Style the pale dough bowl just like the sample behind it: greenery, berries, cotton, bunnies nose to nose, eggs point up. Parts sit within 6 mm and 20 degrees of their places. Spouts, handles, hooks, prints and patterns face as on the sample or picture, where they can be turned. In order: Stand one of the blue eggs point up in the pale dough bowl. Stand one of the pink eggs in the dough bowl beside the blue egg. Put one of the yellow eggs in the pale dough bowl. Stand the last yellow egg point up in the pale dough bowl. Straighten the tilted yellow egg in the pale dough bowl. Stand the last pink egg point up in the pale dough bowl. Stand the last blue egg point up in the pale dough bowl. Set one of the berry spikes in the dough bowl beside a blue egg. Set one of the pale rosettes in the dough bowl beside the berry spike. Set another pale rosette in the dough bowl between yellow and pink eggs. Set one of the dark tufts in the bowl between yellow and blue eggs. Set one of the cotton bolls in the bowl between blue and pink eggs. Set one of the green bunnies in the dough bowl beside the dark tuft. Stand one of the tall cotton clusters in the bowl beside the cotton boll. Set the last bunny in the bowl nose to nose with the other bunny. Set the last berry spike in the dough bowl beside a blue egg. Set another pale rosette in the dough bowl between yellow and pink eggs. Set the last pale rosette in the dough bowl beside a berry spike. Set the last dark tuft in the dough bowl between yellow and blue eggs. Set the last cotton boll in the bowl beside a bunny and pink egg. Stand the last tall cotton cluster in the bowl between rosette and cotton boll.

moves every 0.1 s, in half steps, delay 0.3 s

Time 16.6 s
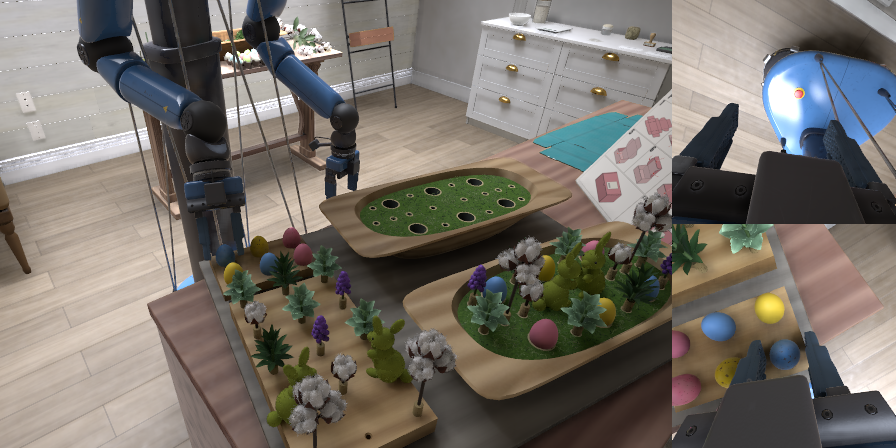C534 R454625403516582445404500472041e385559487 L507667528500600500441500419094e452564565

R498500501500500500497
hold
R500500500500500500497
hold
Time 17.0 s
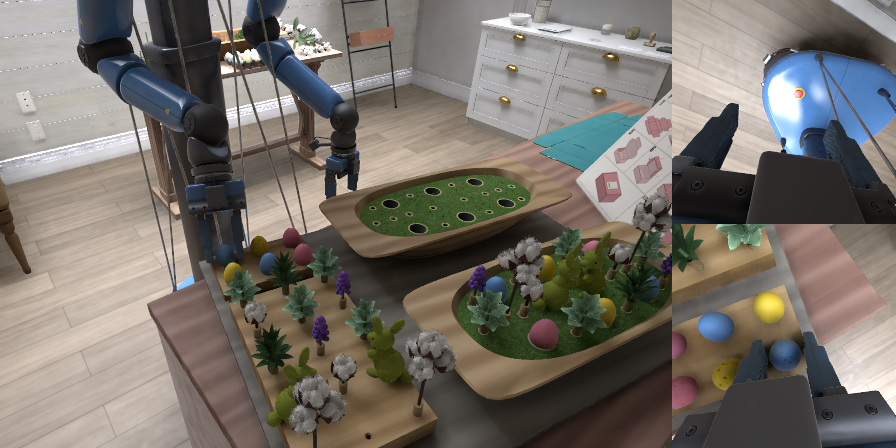C534 R454626403516582445404500472038e386560486 L507667528500600500441500419094e452564565

R500498500500500500497
hold
R500500500500500500497
hold
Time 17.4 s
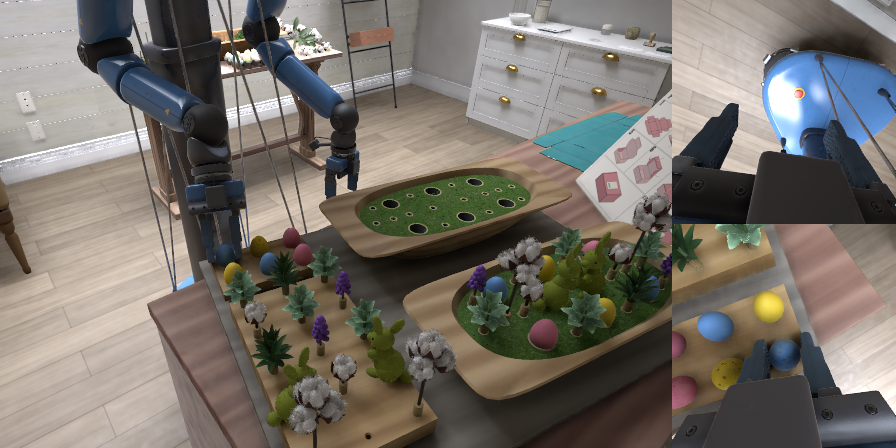C534 R454626403516582445404500472033e386560486 L507667528500600500441500419094e452564565

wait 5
R497500499
hold
hold
R500486500
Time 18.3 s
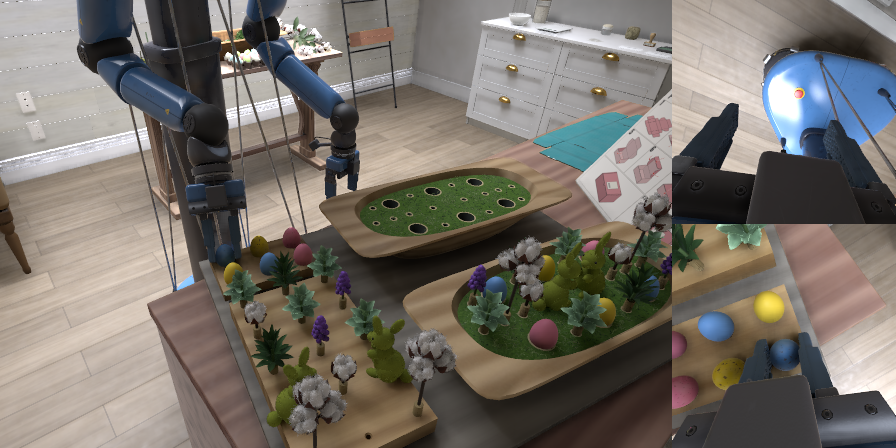C534 R454626403516582445404500472032e386560486 L507667528500600500441500419094e452564565

R502468499
R515448504500498500500
R534434510500494500500
R562436516500490500500
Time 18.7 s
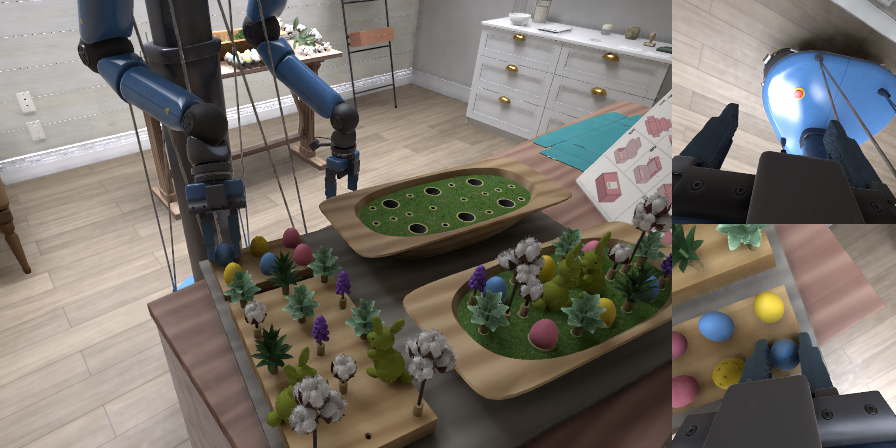C534 R454624403516582445404500472032e385560486 L507668528500600500441500419094e452564565

R585448518500488500500 L500500500
R598460520500488500500
R602470525500488500500
R605478526500486500500
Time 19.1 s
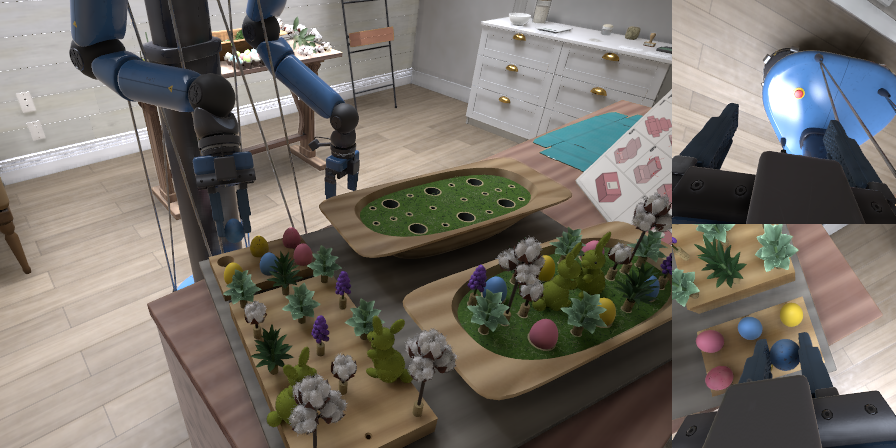C534 R462612405518582446405500468032e384561480 L507667528500600500441500419094e452564565

R605482526500486500500
R605486526500486500500
R605490526502486499500
R606492528502484499500
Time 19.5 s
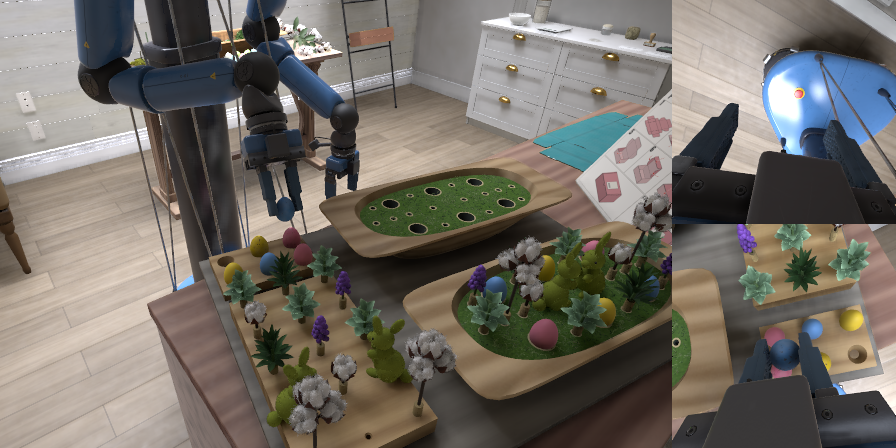C534 R484605410523582447409499459032e395568465 L507667528500600500441500419094e452564565

R606492528500484500500
R605494526500486500500
R605496526502486499500
R605496526502486499500
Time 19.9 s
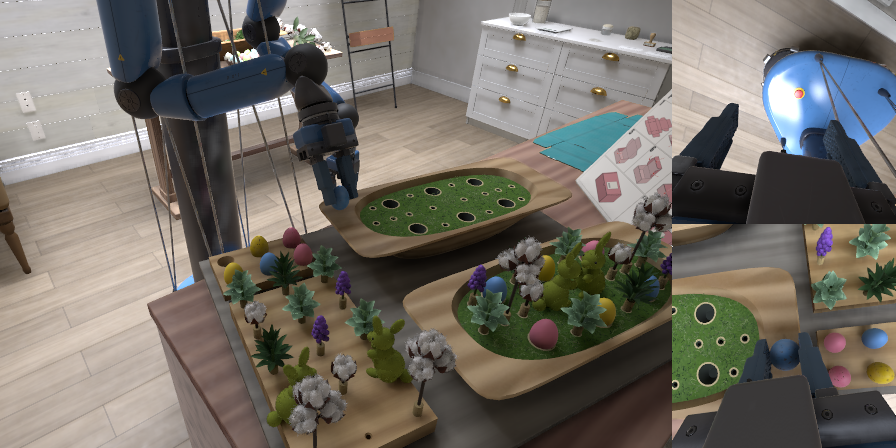C534 R507602416529582451414500449032e413571458 L507667528500600500441500419094e452564565

R605496526499486498500
R606498528499484498500
R606500528502484499500
R606500528502486499500
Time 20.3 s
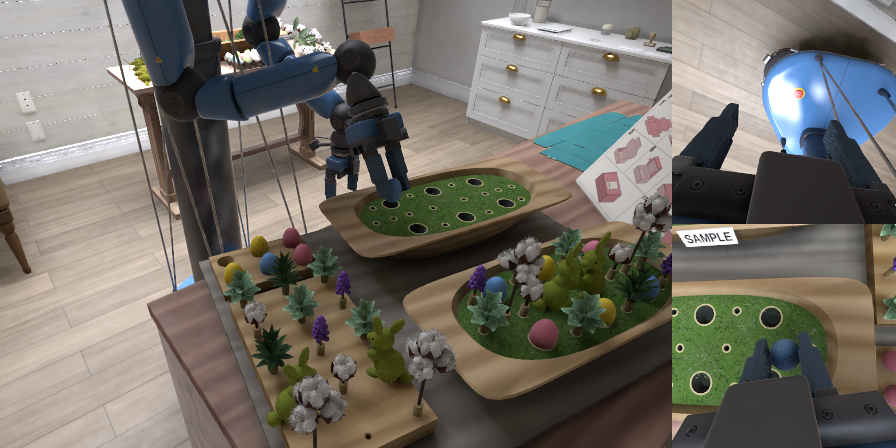C534 R531601422533582454420499441032e433570456 L507667528500600500441500419094e452564565

R605500526500486500500
R605502526500486500500
R603506527502486499500
R598510525501486497500
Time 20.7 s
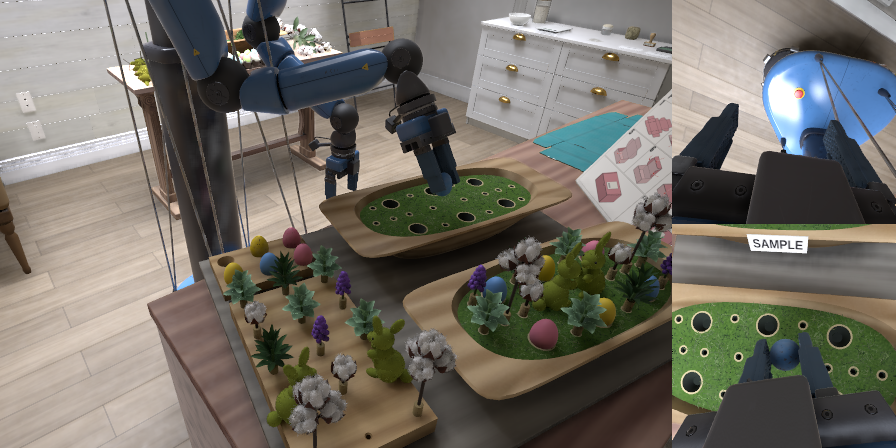C534 R554601428539582458427500432032e453565456 L507667528500600500441500419094e452564565

R587514521499486498500
R562516516500490500500
R534516510
R511512504502498499500
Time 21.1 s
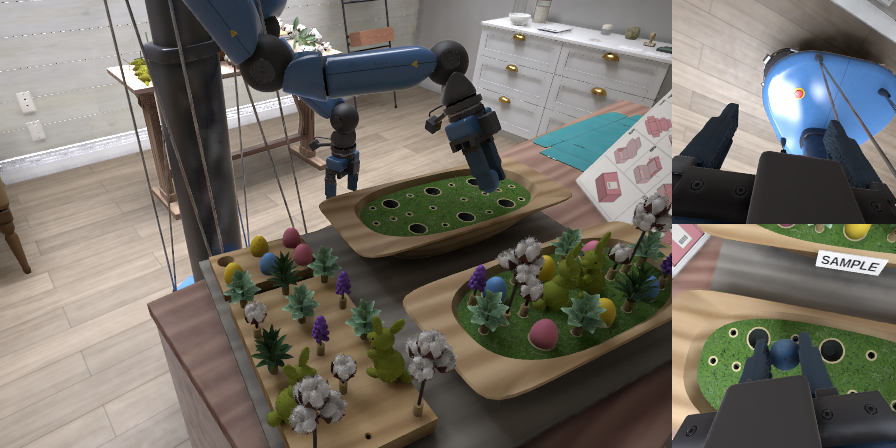C534 R577603434543582462434500425032e472555457 L507668528500600500441500419094e452564565

R500504500
hold
hold
R500508500
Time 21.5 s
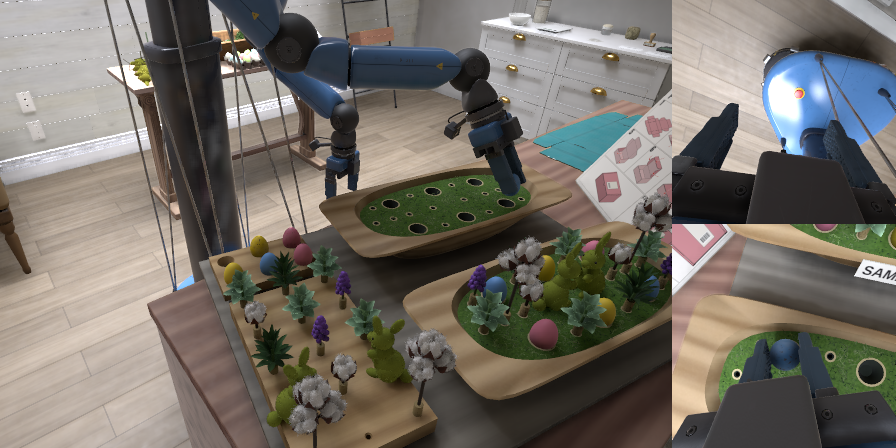C534 R586606436544582464438499422032e481548457 L507668528500600500441500419094e452564565

R500516500
R500520500
R500522500
R500518500
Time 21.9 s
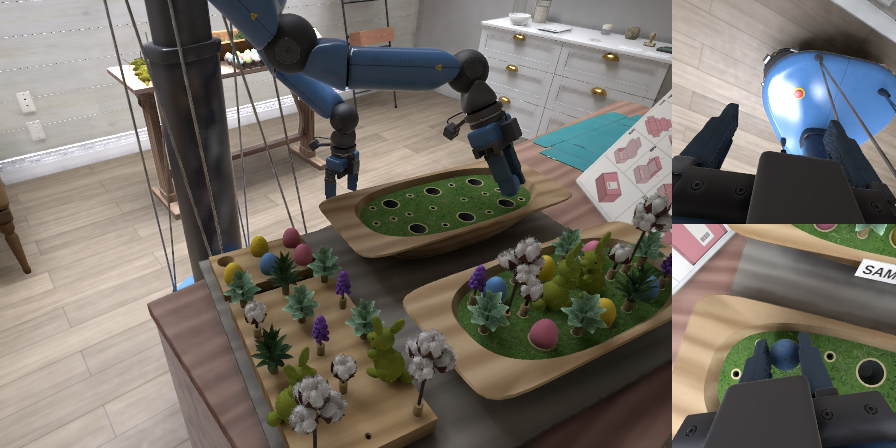C534 R586607436545582464438500422032e481548457 L507667528500600500441500419094e452564565

R500512500500500500515
R500506500
hold
hold
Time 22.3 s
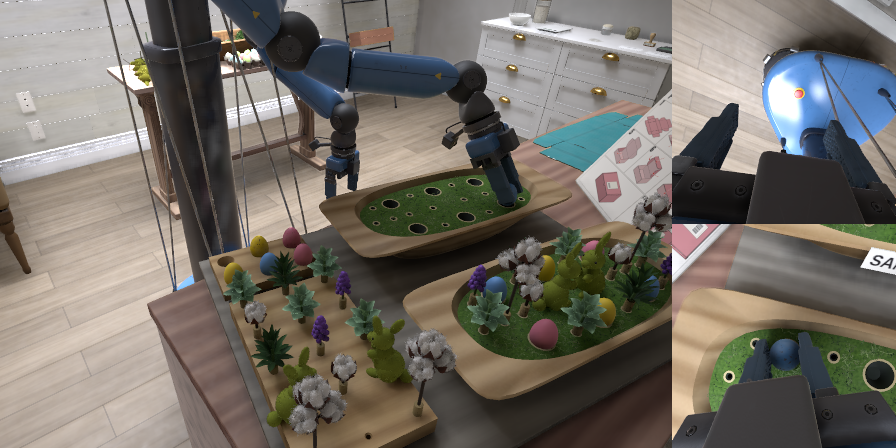C534 R586611436545582464438500422032e482547457 L507668528500600500441500419094e452564565

R498500501
hold
hold
hold
R500486500
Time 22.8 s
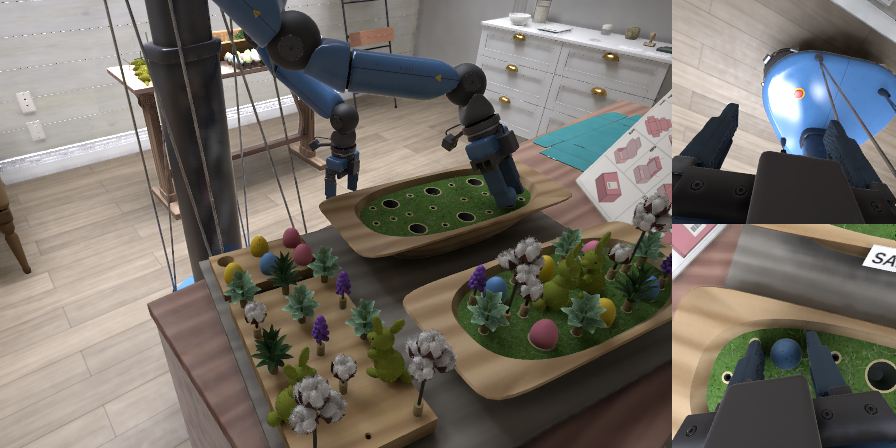C534 R586612436544582464438500422047e482547457 L507668528500600500441500419094e452564565

R499470498
R492456497
R480450496500502500500
R451460491503506501500
R420472484504510503500
